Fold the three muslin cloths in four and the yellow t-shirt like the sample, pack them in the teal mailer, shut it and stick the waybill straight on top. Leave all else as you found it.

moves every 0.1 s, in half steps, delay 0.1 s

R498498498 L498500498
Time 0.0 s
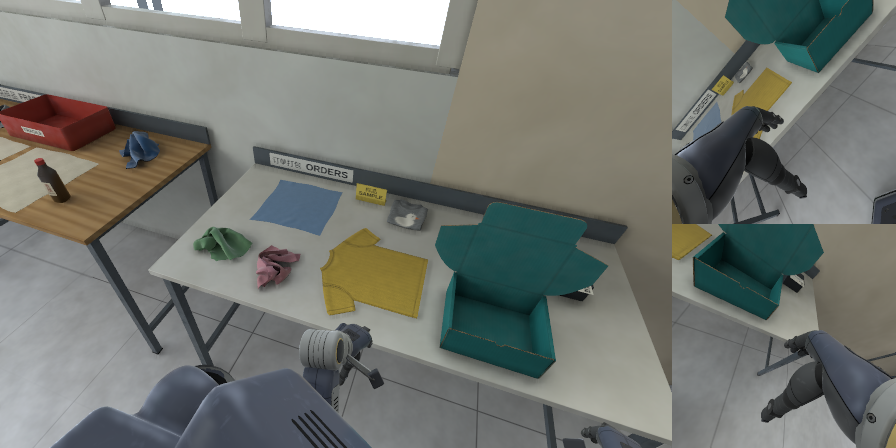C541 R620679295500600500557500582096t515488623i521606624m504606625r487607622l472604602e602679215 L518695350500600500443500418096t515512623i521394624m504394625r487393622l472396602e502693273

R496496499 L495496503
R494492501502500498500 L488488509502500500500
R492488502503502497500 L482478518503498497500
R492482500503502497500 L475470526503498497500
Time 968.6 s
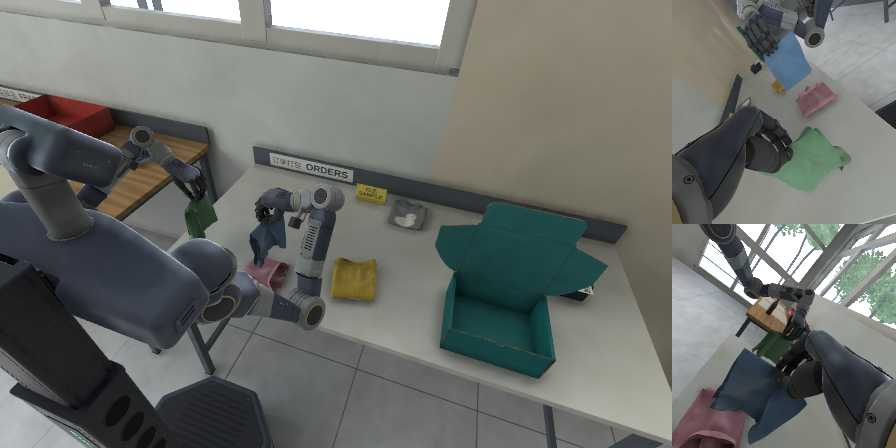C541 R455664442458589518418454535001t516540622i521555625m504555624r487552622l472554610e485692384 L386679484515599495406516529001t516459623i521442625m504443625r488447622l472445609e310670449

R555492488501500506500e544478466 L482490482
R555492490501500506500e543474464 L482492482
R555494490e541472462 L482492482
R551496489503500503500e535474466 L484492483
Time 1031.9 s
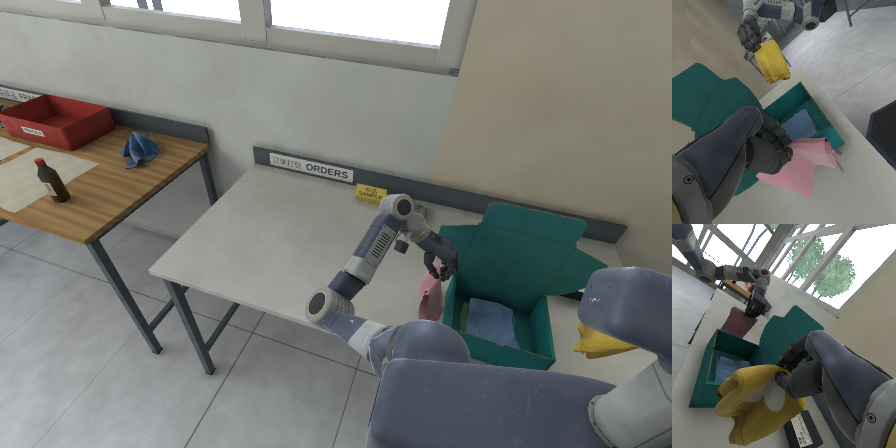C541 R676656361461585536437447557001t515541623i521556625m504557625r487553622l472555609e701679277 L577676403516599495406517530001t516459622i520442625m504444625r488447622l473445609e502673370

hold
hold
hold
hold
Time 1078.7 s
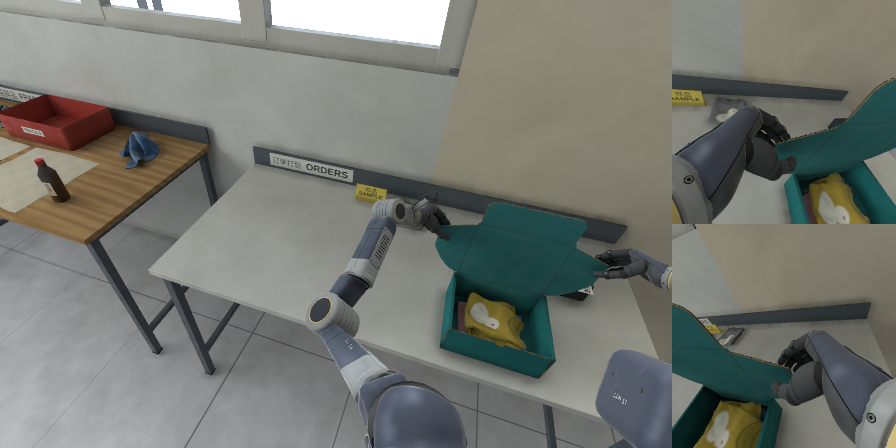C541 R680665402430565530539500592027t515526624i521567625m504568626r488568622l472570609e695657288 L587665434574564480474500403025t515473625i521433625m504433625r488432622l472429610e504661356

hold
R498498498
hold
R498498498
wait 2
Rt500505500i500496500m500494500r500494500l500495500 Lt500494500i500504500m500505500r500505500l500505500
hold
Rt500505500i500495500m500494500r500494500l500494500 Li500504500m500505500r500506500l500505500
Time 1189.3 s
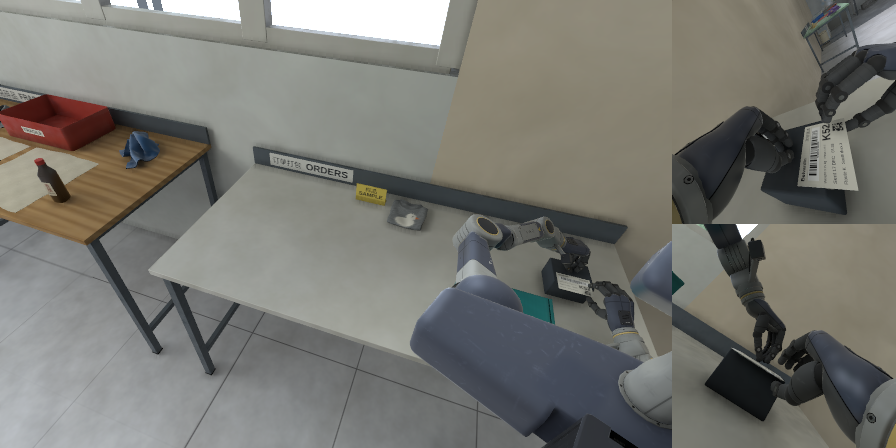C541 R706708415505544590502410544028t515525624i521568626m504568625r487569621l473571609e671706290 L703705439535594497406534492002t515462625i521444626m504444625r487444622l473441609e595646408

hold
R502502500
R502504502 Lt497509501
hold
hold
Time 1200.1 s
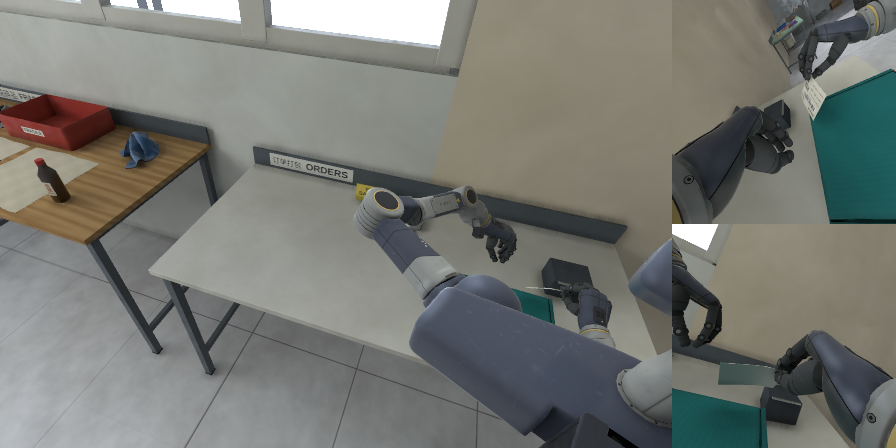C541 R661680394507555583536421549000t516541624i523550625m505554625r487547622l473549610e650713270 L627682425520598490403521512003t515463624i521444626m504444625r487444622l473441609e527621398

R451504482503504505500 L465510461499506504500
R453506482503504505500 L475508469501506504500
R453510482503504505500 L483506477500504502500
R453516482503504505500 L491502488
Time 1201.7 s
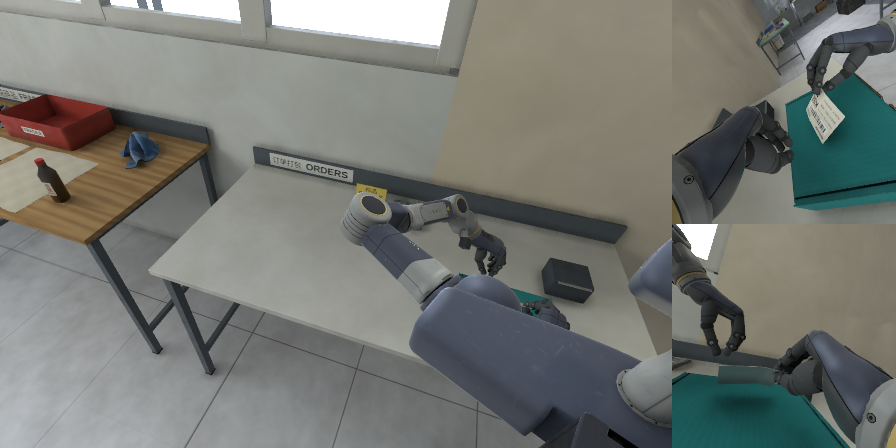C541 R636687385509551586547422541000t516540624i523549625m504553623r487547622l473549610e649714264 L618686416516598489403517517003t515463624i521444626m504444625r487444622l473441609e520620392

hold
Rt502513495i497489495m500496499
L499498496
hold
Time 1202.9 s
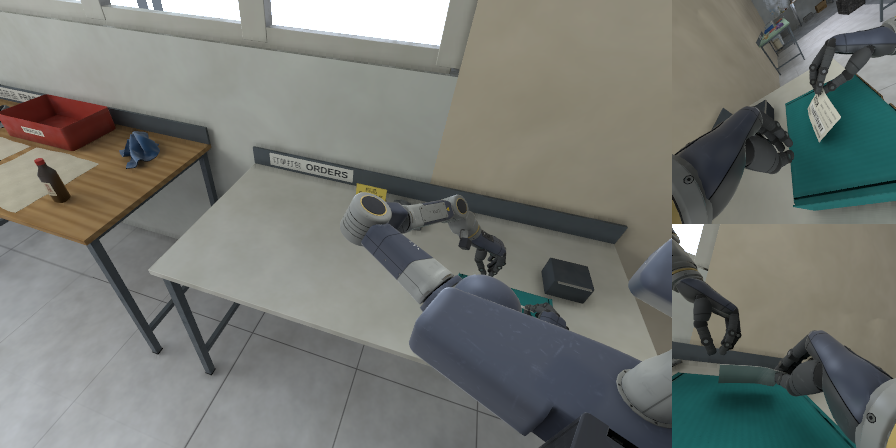C541 R636689384513550585552423537000t515540624i520549625m504553624r487547622l473549610e649714265 L618686416516598489403517517003t515463624i521444626m504444625r487444622l473441609e520620393

R500510498500502500500
R500510498
R499506496
hold
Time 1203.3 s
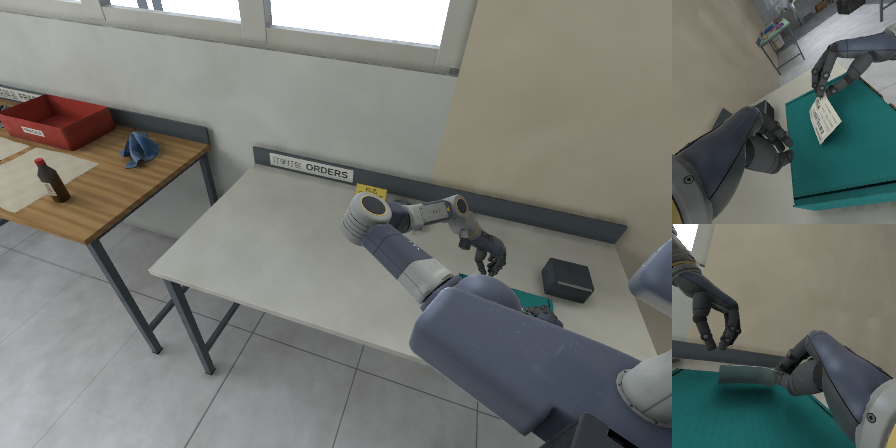C541 R636691384515550585552423536000t515540624i520549625m504553624r487547622l473549610e649714265 L618686416516598489403517517003t515463624i521444626m504444625r487444622l473441609e520620393

R499502494
R498506492
R498506492
R498506492
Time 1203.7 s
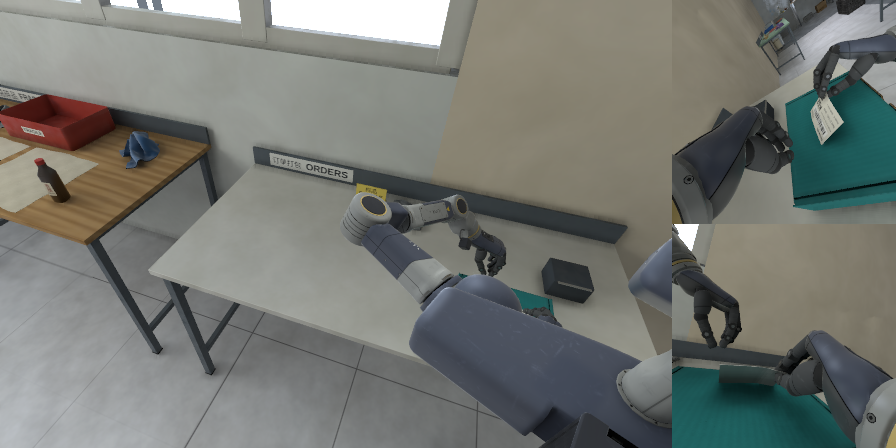C541 R636693383515550585552423536000t515540624i520549625m504553624r487547622l473549610e649714263 L618686416516598489403517517003t515463624i521444626m504444625r487444622l473441609e520620393

R498506492
R499508494
R499508494
R501506494
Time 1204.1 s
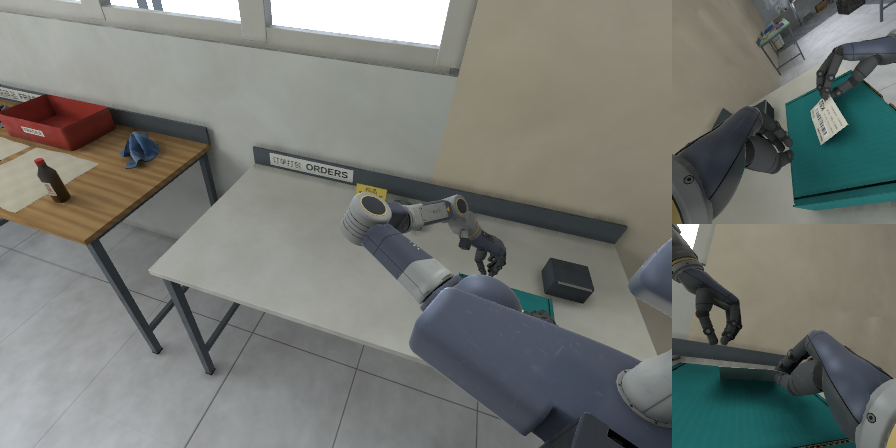C541 R635694382515550585552423536000t515540624i520549625m504553624r487547622l473549610e649713262 L618686416516598489403517517003t515463624i521444626m504444625r487444622l473441609e520620393

R501504494
R499504496
hold
hold
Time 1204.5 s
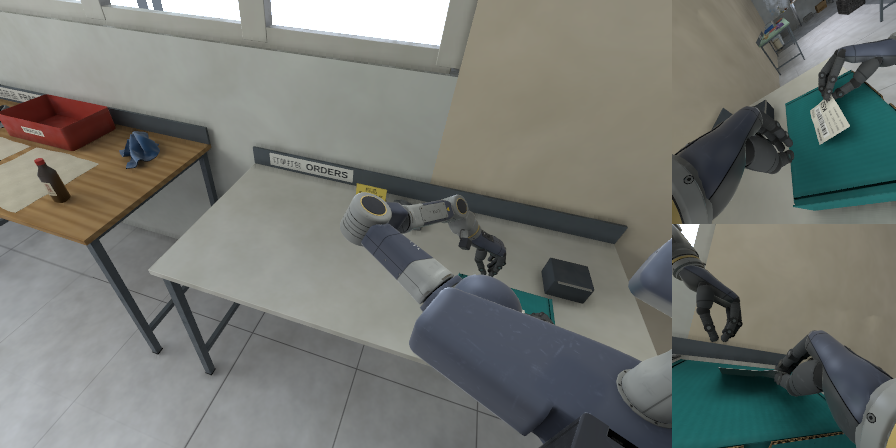C541 R635695382515550585552423536000t515540624i520549625m504553624r487547622l473549610e648713261 L618686416516598489403517517003t515463624i521444626m504444625r487444622l473441609e520620393

hold
L504500489502500502500e500504502
R502498498500498500500 L508500480503502503500e498504500
R502498498500496500500 L512504469505502505500e498504500
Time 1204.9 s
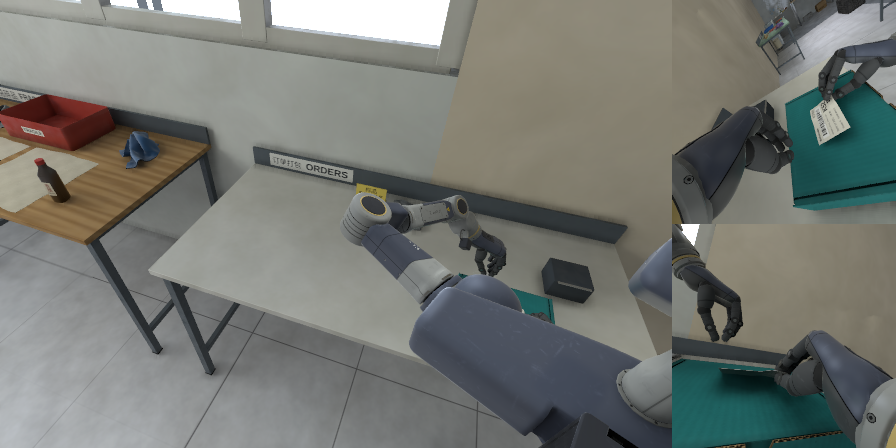C541 R635695382514550585552423537000t515540624i520549625m504553624r487547622l473549610e648713261 L618686415515598489403517518003t515463624i521444626m504444625r487444622l473441609e520621393

L514508462508502507500e500502502
R501500496500498502500 L514510462510500506500e505500503
R500500498500496500500 L515514464510500506500e505502505
R500498498 L513516466510502508500e508504508
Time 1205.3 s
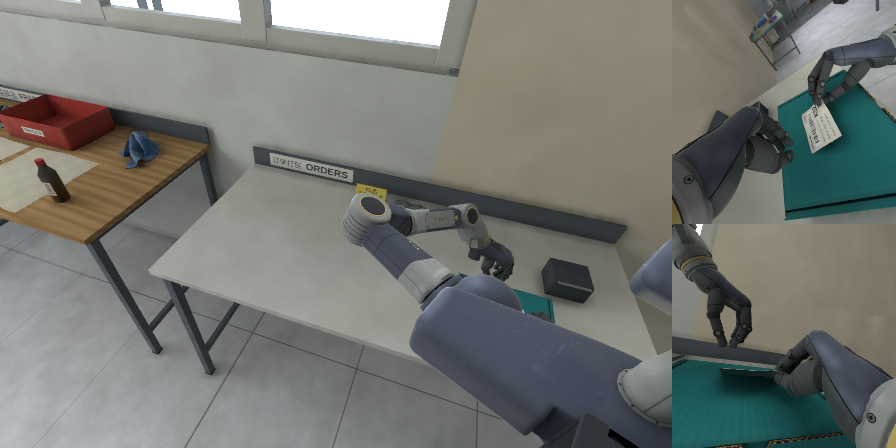C541 R635696382512551585552423538000t515540624i520549625m504553624r487547622l473549610e648713260 L621689408510599495402511519003t515463624i521444626m504444625r487444622l473441609e521621393

L512518469510502506500e512504510
L510520471505502505500e512500510
L509522476503500503500e512498510
L506522482e510500508
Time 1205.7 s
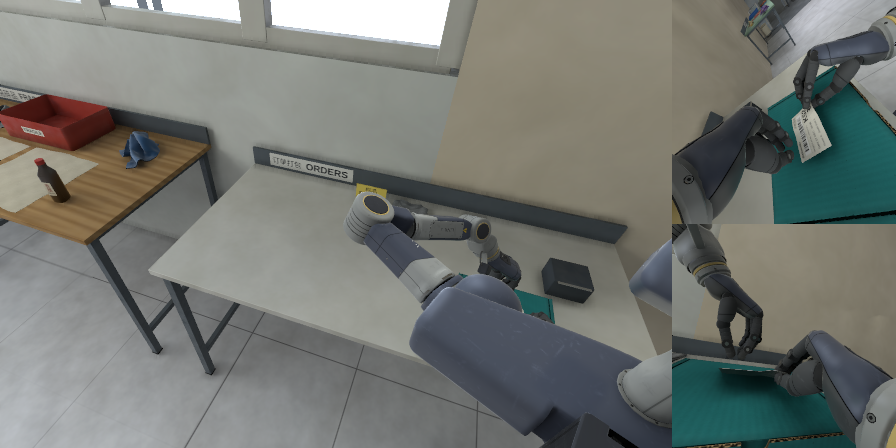C541 R635695382512551586551423539000t515540624i520549625m504553624r487547622l473549610e648713259 L623692402506600500402506521003t515463624i521444626m504444625r487444622l473441609e523621395

L503516487
L500508492
hold
hold
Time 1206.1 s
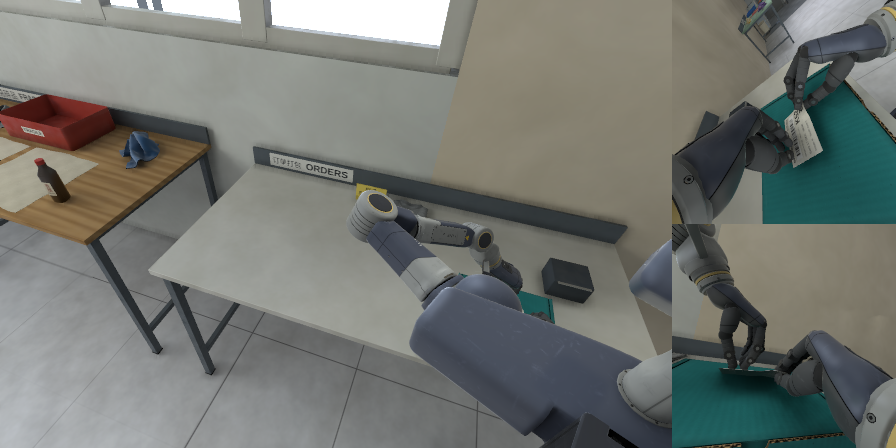C541 R635695382512550586551423538000t515540624i520549625m504553624r487547622l473549610e648713260 L624696400505600501402505521003t515463624i521444626m504444625r487444622l473441609e524621396

L500502498
L502504498
L502506498
L500506498
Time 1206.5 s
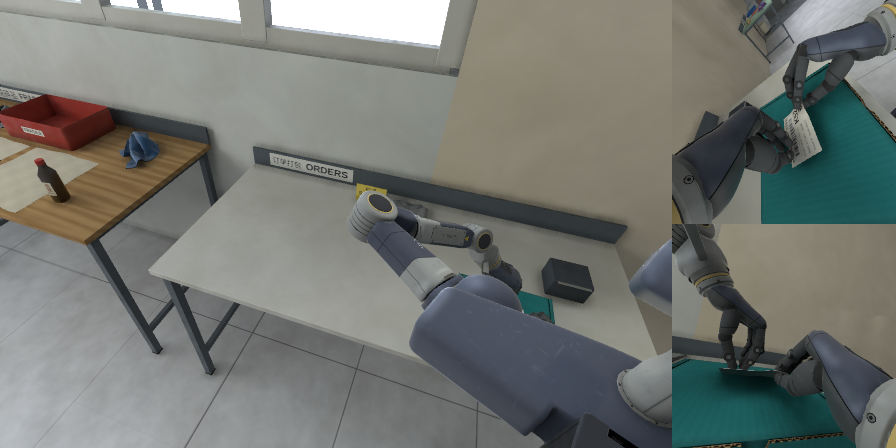C541 R635695382512550586551423538000t515540624i520549625m504553624r487547622l473549610e648713260 L624697400505600501402505521003t515463624i521444626m504444625r487444622l473441609e524621396

L500504498
L500504498
hold
hold
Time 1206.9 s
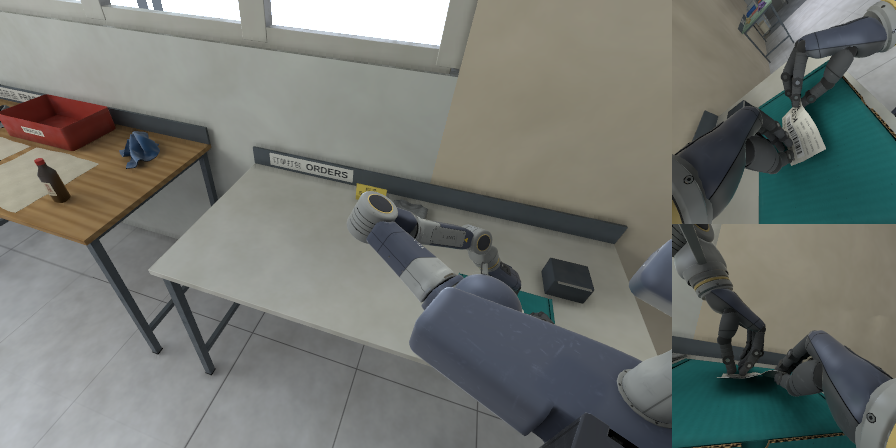C541 R635695382512550586551423538000t515540624i520549625m504553624r487547622l473549610e648713260 L624698400505600501402505521003t515462624i521444626m504444625r487444622l473441609e524622396

hold
L499500496
L499502496
hold
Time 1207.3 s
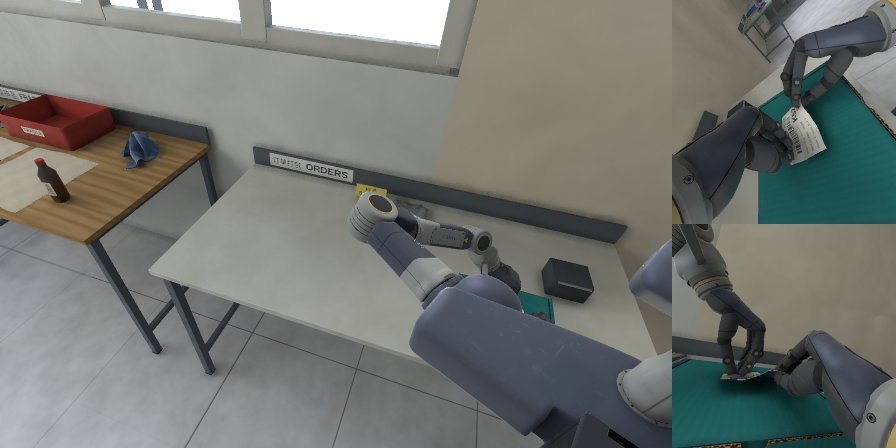C541 R635695382512550586551423538000t515540624i520549625m504553624r487547622l473549610e648713260 L624699400505600501402505521003t515462624i521444626m504444625r487444622l473441609e524622396

L500502498
hold
hold
Rt501507498i500495498m500498499 L502502498
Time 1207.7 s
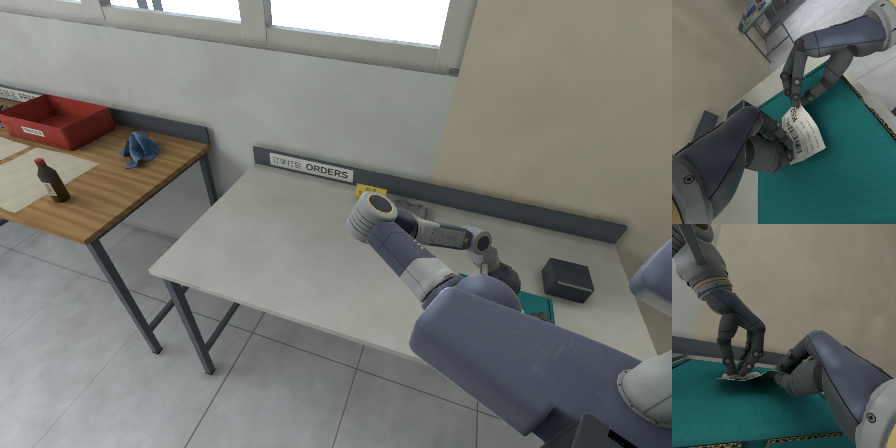C541 R635695382512550586551423538000t515540624i520549625m504553624r487547622l473549610e648713260 L624699400505600501402505521002t515462624i521444626m504444625r487444622l473441609e524622396

R502498498t501500500i500499500m500499500
R504496499t500498500i500502500m500502500r500502500l500502500
R504494499t500497500i500505501m500503500r500503500l500503500
R504494499t500496500i500503500m500505500r500505500l500505500
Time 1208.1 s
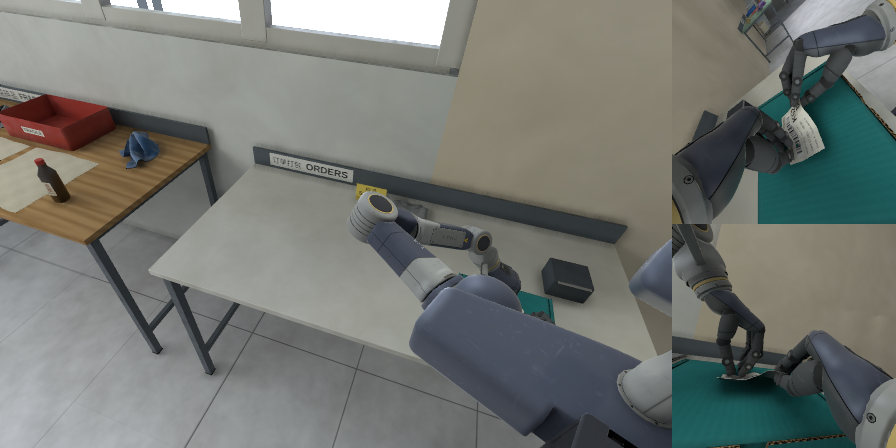C541 R635695382512550586551423538000t515538625i520549625m504553624r487548622l473550610e648713260 L624699400505600501402505521003t515462624i521444626m504444625r487444622l473441609e525622397

R504494499t500493500i500512501m500508501r500510500l499511500
R502496500t500492500i500513501m500506501r500514501l500510500
R502498498r500510500l500507500
R502498491t500495499i501505499l500506500 Lt500501501
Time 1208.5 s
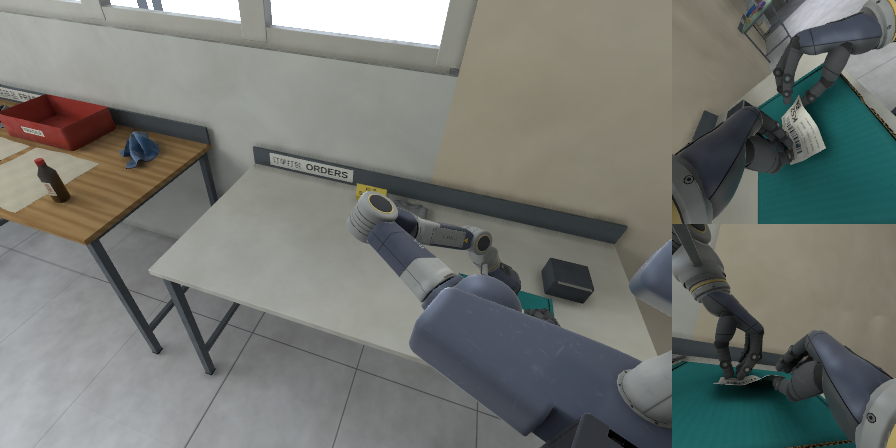C541 R636694383512550586551423538015t515531625i520559626m504561625r487560622l473561610e648713260 L624699400505600501402505521003t515462624i521444626m504444625r487444622l473441609e525622397

R505498485m500501500
R507498476t500499499
R510498469t500501500i500501500
R513496464500498498500t499503500 Lt499503500
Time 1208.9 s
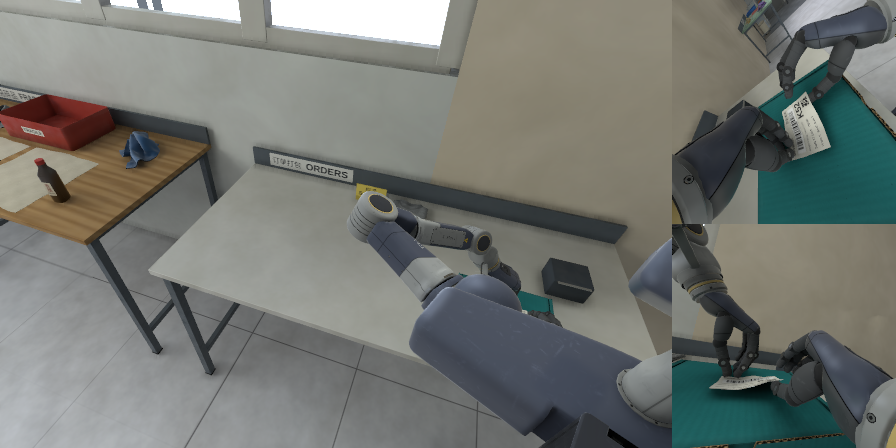C541 R637694378512550586551423538021t516526624i521562625m504562625r487562622l473565610e647712255 L624699400505600500402505521001t516461625i521444626m504444625r487444622l473441609e525622397

R515496464497496495500t499504500
R517494466494490491500t499504500
R519492467492488490500
R520488469491488488500
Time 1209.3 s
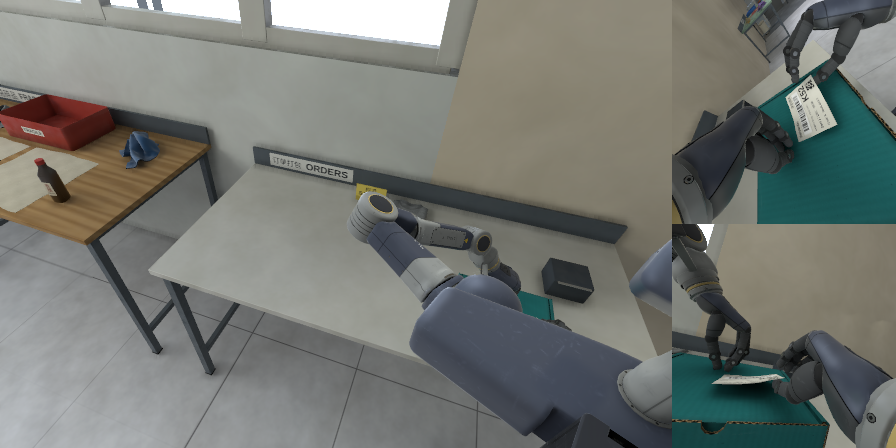C541 R640693372510553584545422544018t515530624i521562625m504562625r487562622l473565610e645710246 L624699400505600501402505521003t515462624i521444626m504444625r487444622l473441609e525622397

R520486471493488487500t500501500
R523484473493488487500 Lt499501500
R523480474491488488500
R522480479492488490500
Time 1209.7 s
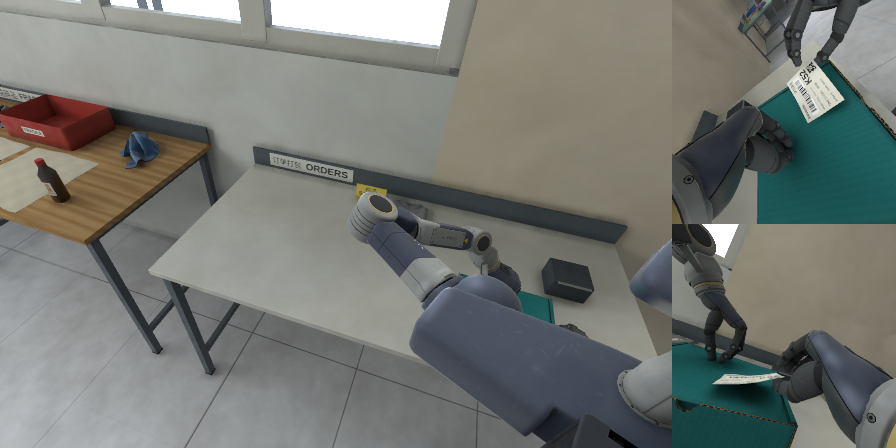C541 R646690365507558581532422553016t515531624i521562625m504562625r487562622l473565610e643707236 L624699400505600501402505521003t515462624i521444626m504444625r487444622l473441609e525622397

R521482483494490491500
R515486486496494493500 Lt499501501
R510488490497496495500
R505494495
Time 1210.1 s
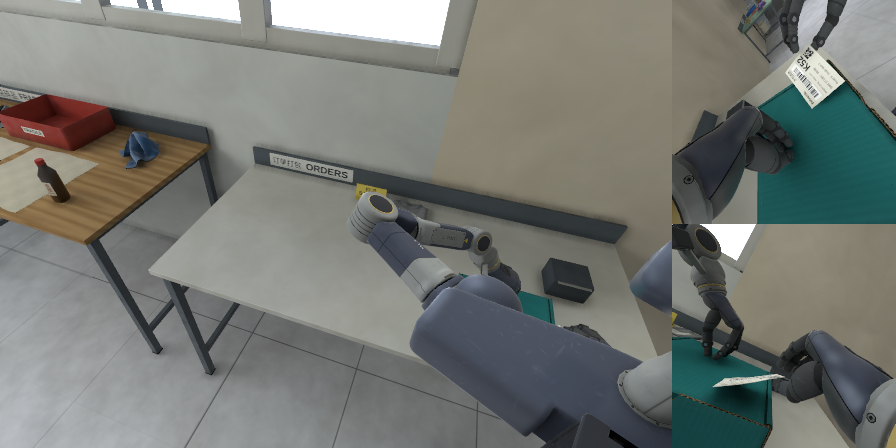C541 R649687363506561579525422558016t515531624i521562625m504562625r487562622l473565610e645706235 L624699400505600501402505521003t515462624i521444626m504444625r487444622l473441609e525622397

Rt500499500
R500500498500500500500
R500500498
Rt500500501
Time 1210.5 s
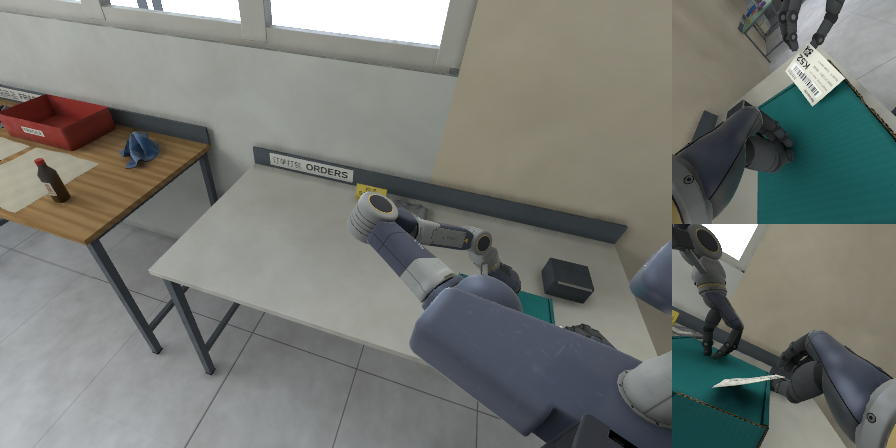C541 R649686363506561579524422558017t515530624i521562625m504562625r487562622l473565610e647706235 L624699400505600501402505521003t515462625i521444626m504444625r487444622l473441609e525622397

Rt500499500i500496500m500496500r500496500l500495500 Lt499505500i500497500m500497500r500497500l500497500
Ri500495500m500495500r500495500l500494500 L498494500t499513500i500491500m500491501r500492500l500492500
Ri500495500r500495500l500494500 L498488502t499515499m500491500r500491500l500492500
Ri500495500m500495500r500495500l500494500 L497480505t500508500l500494500
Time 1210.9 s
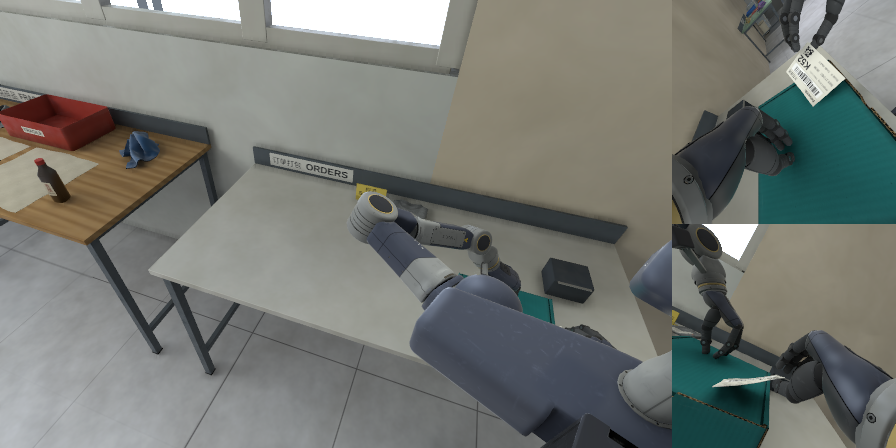C541 R649686363506561579524422558014t515530624i521558625m504558625r487558622l473560610e647706235 L624698401505600501402505521019t514472625i521437626m504437626r487437622l473435609e524622396

Ri500495500m500495500r500495500l500494500 L495474507t501501500l500497500
R500496498i500495500m500495500r500495500l500494500 L494476511502500500500t501497500
R500494498502502502500i500496500m500497500r500495500 L493478514
R498492500503502503500t501505499i500498499m500500499r500496500l500497499 L490482519502500500500
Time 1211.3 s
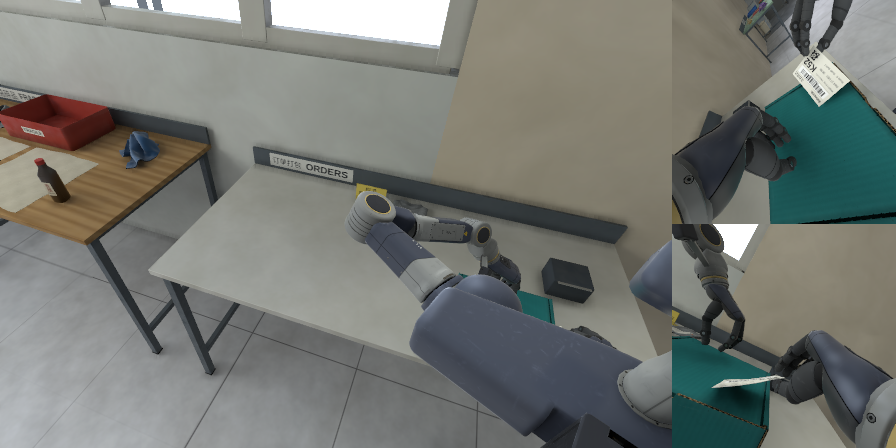C541 R649686363506561579524422558009t515529624i521553626m504553625r487553622l473554610e647706235 L623693403506600501402505521023t515473624i521435626m504435625r487434622l473432609e523621395

R498490502503504503500t501509498i500497498m500500499 L490484521504500499500
R497488503503504503500t501511497i499497498m500500499 L489486523504500499500
R498488500503504503500 L487488525
R498490498t500503500i500499500m500499500r500498500l500498500 L490492519502500500500
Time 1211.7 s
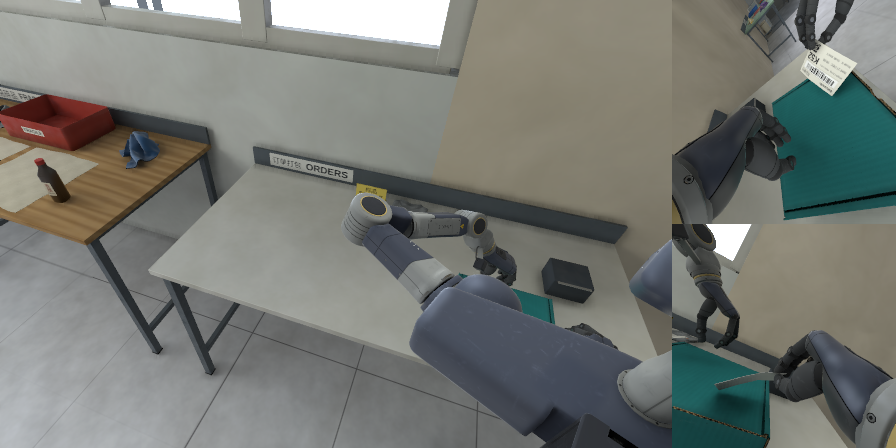C541 R649683364506559580528422555000t516538622i520550624m504553624r487550622l473552609e646707237 L620690409506600503402505521022t515472624i521435626m504435625r487434622l473432609e520621393

R500494498500502502500t500501501m500498500 L492496512
R500496498t500501500i500498499 L495498505
Rt500503499i500497499m500497499r500498500l500499500
Ri500496499
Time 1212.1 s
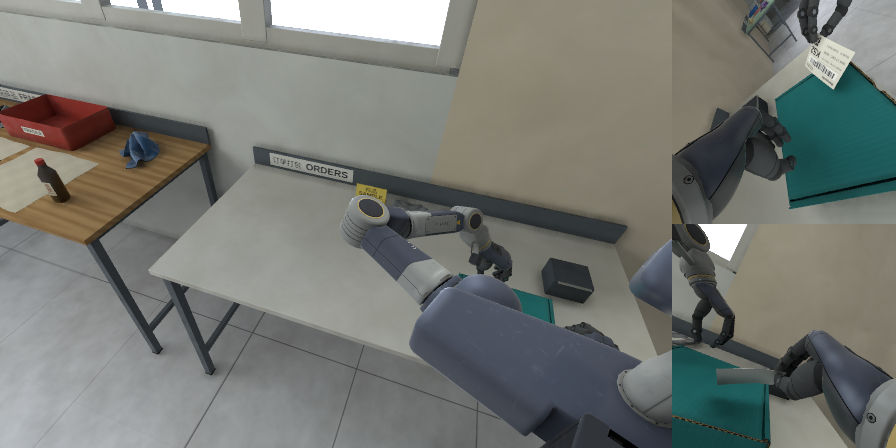C541 R649683364507559580529422555000t516538623i521550624m504552625r487548622l473550609e646707238 L619690411506600504402505521022t515472624i521435626m504435625r487434622l473432609e520622393

Rt500504499 L502498498
hold
hold
R498500502502502502500t500505499
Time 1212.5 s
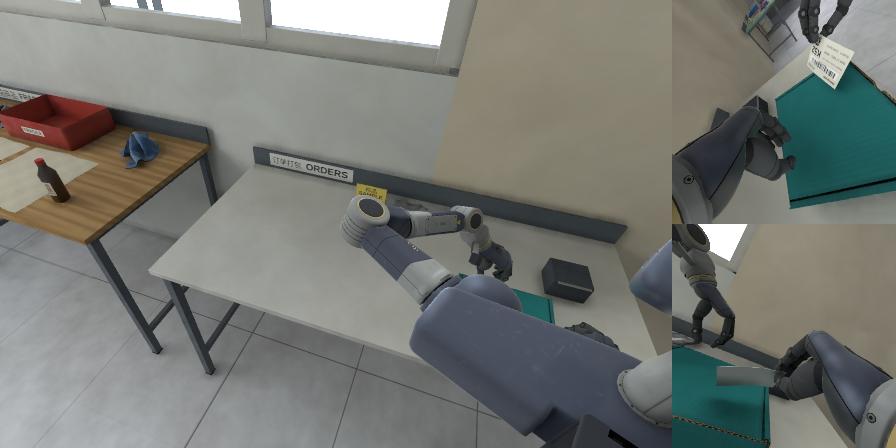C541 R649683364507559580529422555000t516538623i521549624m504551624r487547622l473549609e646707238 L619690411506600504402505521022t515472624i521435626m504435625r487434622l473432609e520622393

R495500507503502503500
R490500512503504503500i499496499m500498500
R487500515503504505500t500506498
R484500520506506507500i499495498m500497499
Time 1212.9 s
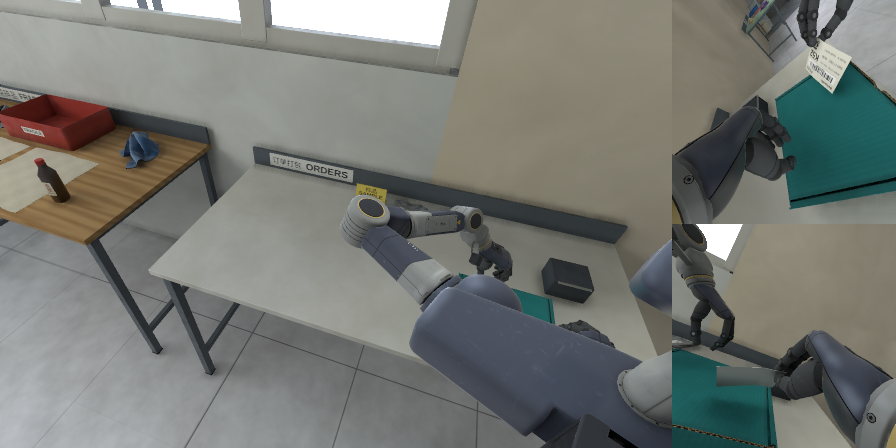C541 R647683366507558581532422553000t516538623i521549625m504551625r487547622l473549609e645708240 L619690411506600504402505521022t515472624i521435626m504435625r487434622l473432609e520622393

R484502522506508507500t500507498i499494498
R484502522506508507500t500508498
R484502522506506507500
R484502522506506507500t500509497
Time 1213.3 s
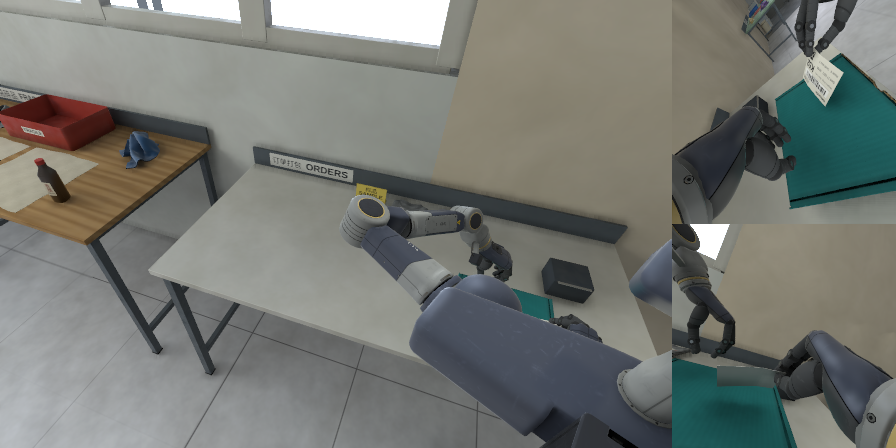C541 R644683373509555583540422547000t516538624i520549625m504550625r487547622l473549609e646711249 L619690411506600504402505521022t515472624i521435626m504435625r487434622l473432609e520622393

R484504520506506507500i500493497m501497499
R484504520506508507500
R486506521504508507500
R484508522503504505500
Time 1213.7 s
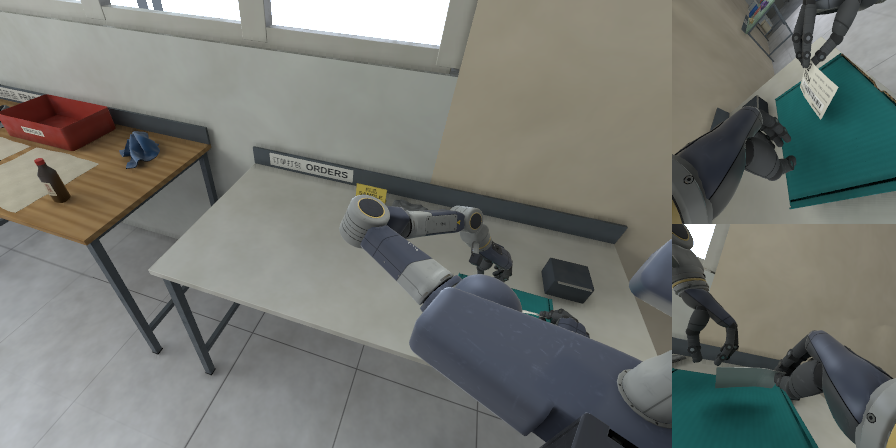C541 R641684377510552585546422542000t516538623i521548625m504550625r487547622l473549609e647712254 L619690411506600504402505521022t515472624i521435626m504435625r487434622l473432609e520622393

R484510522503504503500
R484514522503504503500
R488518519503502503500
R492518512503502503500
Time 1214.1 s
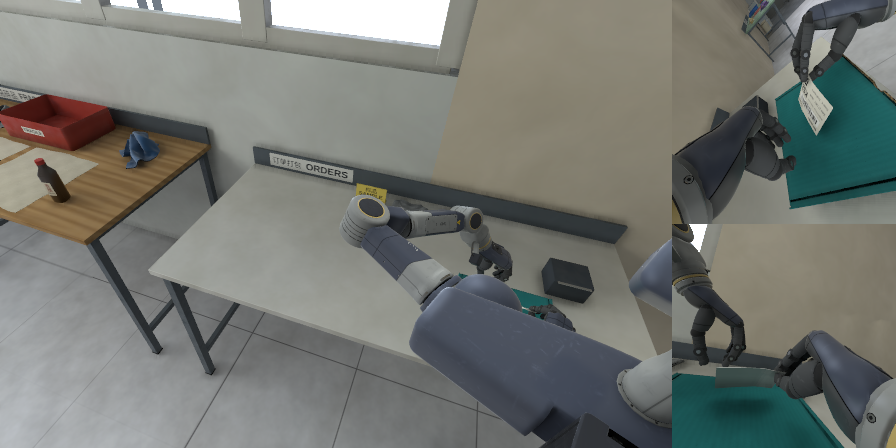C541 R637687383511551585550423539000t516538623i521548625m505550625r487547622l473549609e648713262 L619690411506600504402505521022t515472624i521435626m504435625r487434622l473432609e520622393

R495518503
R498514498
R499510496
R501506496 L502500491
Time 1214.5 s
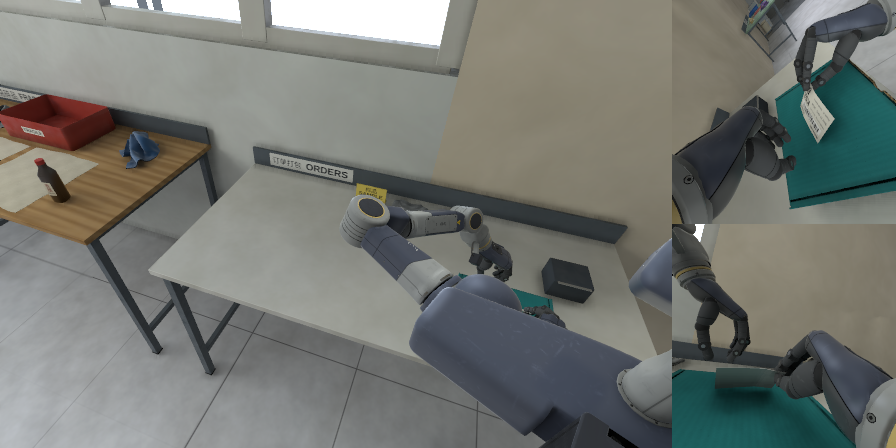C541 R636691384511550586551423538000t516538623i521548625m505550625r487547622l473549609e649713263 L619690411506600504402505521022t515472624i521435626m504435625r487434622l473432609e520622393

R499506496 L505500487
R499506494 L510500479
R498506492 L512504473
R498504492 L512506473
